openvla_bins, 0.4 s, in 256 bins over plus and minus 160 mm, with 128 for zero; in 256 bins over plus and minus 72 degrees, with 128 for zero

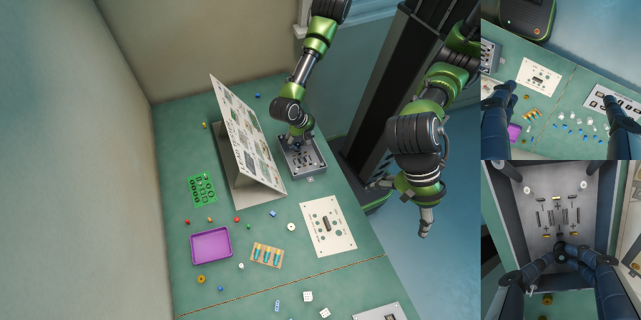R 222 -62 1055, 7 50 86, -96 26 -7, 14, tips 0 -17 146, 12 14 147, -12 14 147. L 376 116 662, 9 52 85, 56 68 -48, 126, tips 0 75 145, 12 -74 147, -12 -74 147. Base. Camera 926, -9 -52 -85

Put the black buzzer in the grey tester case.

129 134 138 128 128 128 1 128 128 128 128 128 128 128 128 128 128 128 128 128 128 128 255 128 128 128 128 128 128 128 128 128 128 128 128
